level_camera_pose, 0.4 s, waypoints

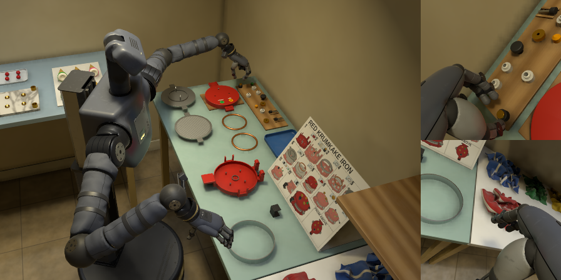R 37 1082 788, 0 100 0, 100 0 -1, 96, tips 15 -12 123, 21 106 124, 4 106 125, -13 107 122, -28 104 102. L 196 1215 1888, -1 100 -1, -100 -1 6, 30, tips 15 -25 124, 23 -70 125, 7 -70 125, -10 -40 66, -22 -39 60. Base. Camera 1295, 2 66 75, 100 -4 0
R509771447500600500600500499096t500500500i500500500m500500500r500500500l500500500 L549804722499600499400499506030t500500500i500500500m500500500r500500500l500500500 B500500500

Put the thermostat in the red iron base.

R509770447500600500600500499096 L552806727500600500400500505032t500501500i500499500m500499500l501500500
